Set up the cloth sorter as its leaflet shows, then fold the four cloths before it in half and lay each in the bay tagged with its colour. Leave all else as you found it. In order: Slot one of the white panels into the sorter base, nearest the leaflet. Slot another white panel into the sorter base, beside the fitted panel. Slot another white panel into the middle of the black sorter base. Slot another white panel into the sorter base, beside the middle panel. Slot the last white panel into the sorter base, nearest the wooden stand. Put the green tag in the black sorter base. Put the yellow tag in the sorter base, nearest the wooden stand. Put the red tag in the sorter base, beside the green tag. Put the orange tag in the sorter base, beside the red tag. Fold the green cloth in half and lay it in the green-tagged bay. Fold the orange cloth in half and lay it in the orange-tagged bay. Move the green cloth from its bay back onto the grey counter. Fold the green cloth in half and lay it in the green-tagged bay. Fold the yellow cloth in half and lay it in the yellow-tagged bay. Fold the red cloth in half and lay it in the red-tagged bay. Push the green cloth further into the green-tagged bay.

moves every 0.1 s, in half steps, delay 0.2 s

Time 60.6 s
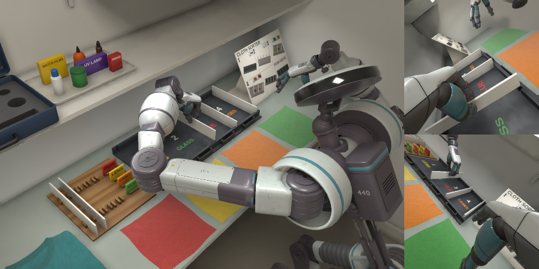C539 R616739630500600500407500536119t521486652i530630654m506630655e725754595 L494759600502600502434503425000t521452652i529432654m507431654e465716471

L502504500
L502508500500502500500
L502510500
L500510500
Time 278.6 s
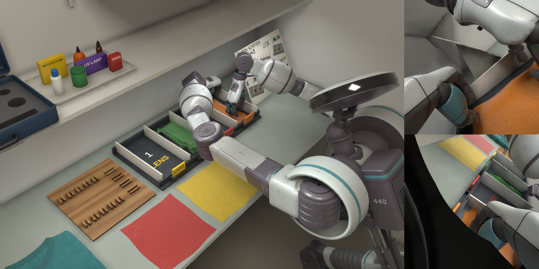C539 R553770637521595524437531429028t522534653i530585655m506581654e656746618 L521771668507592538438533429030t521469654i530419655m506417655e515726521

R492468494484500514500 L490468482492500508500
R490470494480500516500 L490468482490500508500m500501500
R490472492480500518500 L490470480488502510500
R492474492480500518500 L490472480490500510500
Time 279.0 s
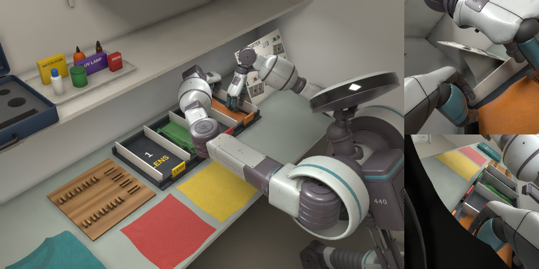C539 R551763635512598514435519426027t522534653i530582654m506581654e656745618 L520763664502594533436527428027t521466653i530419655m505418655e511720518

R494478492482500516500 L492476482490500508500
R494482494486500514500 L494480486492500506500
R496488496490500510500 L496488490494500504500
R498494500494500506500 L496492496496500502500
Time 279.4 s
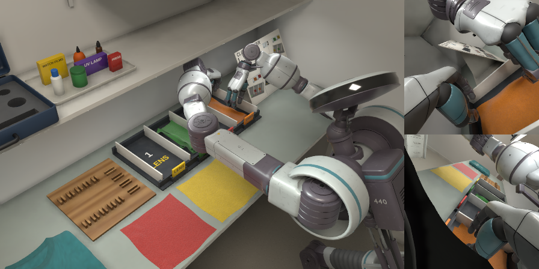C539 R549758632500600500434500425027t522534653i530582654m506581654e656747617 L518758660496596526435518426027t521466653i530419655m506419655e508713517

R498498500
hold
hold
Rt500499500i500501500m500501500 L500500498i500499500m500499500
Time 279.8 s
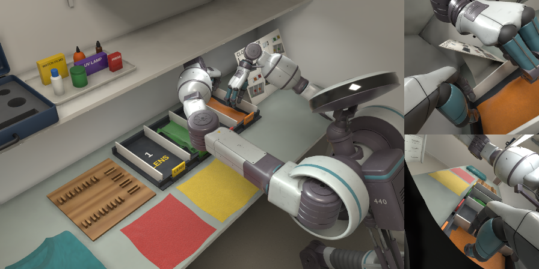C539 R548757632496600496434495425027t522534653i530582654m506581654e657748616 L517756659495597524435515426027t521466653i530419655m506419655e508710517

R498498500500506500500t500496500i500504500m500505500 L494500492t500504500i500496500m500496500
R496498502500512500500t500492500i500508500m500508500 L488500486t500507500i500492500m500492500e484492490
R492498502500518498500t500490500i500510500m500510500 L480500480498500500500t500510500i500490500m500490500
R490498502500524498500t500489500i500511500m500511500 L472498472t500511500i500489500m500489500
R488498504500530500500t500488500i500511500m500511500 L466498466498500500500t500512500i500489500m500489500
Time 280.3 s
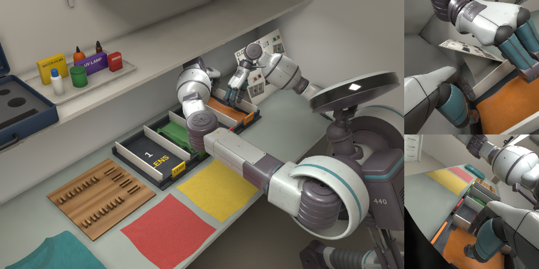C539 R548756632497600497431495428034t521531653i530585654m506586654e657748616 L516756657495597524435515426033t521469653i530415655m505415655e506710516

R486498506502534500500t500488500i500511500m500511500 L460498460496500500500t500512500i500489500m500489500
R486498504502536500500t500488500i500511500m500511500 L460498458t500511500i500490500m500490500
R486498502500536500500t500488500i500511500m500511500 L458498458496502498500i500493500e468494464
R486496504500536500500t500488500i500511500m500511500e518496502 L458498456496502498500e470492468
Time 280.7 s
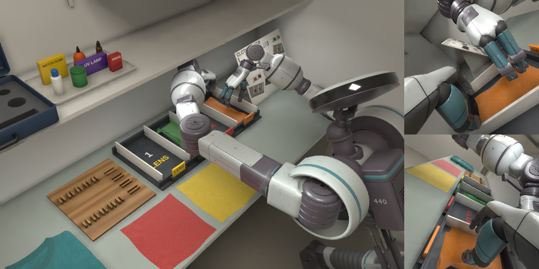C539 R545756633497600498417496444062t521517653i530599654m506599654e660749616 L509756650494597522435513426061t521482653i530401655m505401655e500710510

R484496506502536498500t500489500i500511500m500511500 L458496458494500500500
R486496506502538498500t500489500i500511500m500511500 L458496458
R486500504500538500500t500489500i500507501m500512500 L460498458496500500500
R484500504502536500500t500489499i500510500m500512500 L458498458
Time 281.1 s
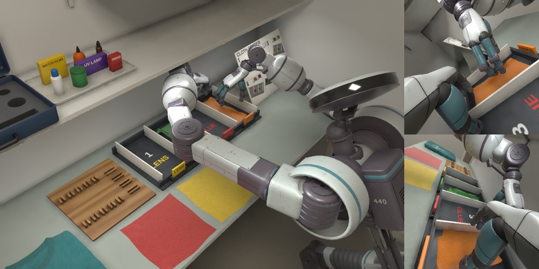C539 R542755634498600499405498468090t521503653i530613654m506613655e663749617 L501756641495598520434512426074t521489653i530395655m505395655e494709502

R484500506502536500500t500491499m500510500 L460498460496502500500
R484502506502536500500i500506499 L458500458494500500500e478492470
R486504506502536500500t500497499i500504499 L460498458494500498500e480492470
R484506506500536500500 L458496458e478494468
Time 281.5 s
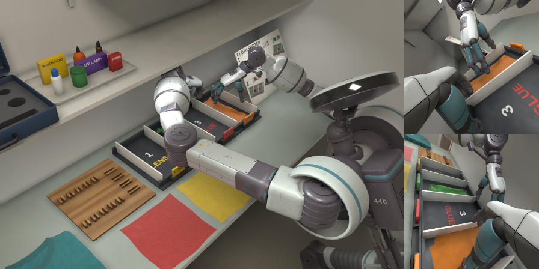C539 R539755635499600499400499495117t521489653i530626655m506628655e664749616 L492755631495598518434510426074t521489653i530395655m505395655e488709494

R482508508500536500500 L458496458496500500500
R482514508502536498500 L458500458496500500500
R482516508502536498500 L460498460496500500500
R482520510502536500500 L458500458496500500500
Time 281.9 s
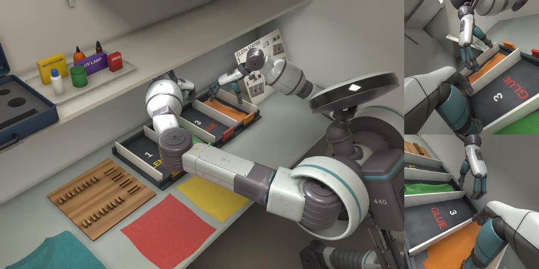C539 R535756636499600499402500522119t521487652i530629654m506630655e662750616 L484755622495599515434508425074t521489653i530395655m505395655e484708487

R484524510502536500500 L460496458496502500500
R484522510502532500500 L464498462496502500500e488492476
R486520508500526500500 L470498470496500500500
R490516506500520500500 L476498478
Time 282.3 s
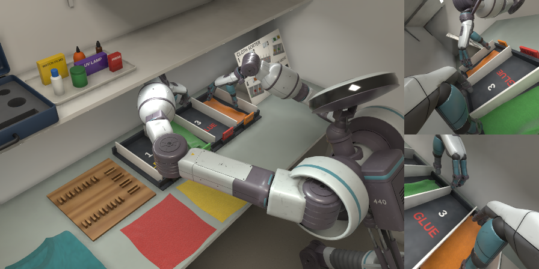C539 R532760639500600500412500547119t521487652i530629654m506630655e659753615 L475754613495599513434506425074t521489653i530395655m505395655e480709480

R494514504502514500500 L484500484
R496506502502508500500 L492500492498500500500
hold
L500500500
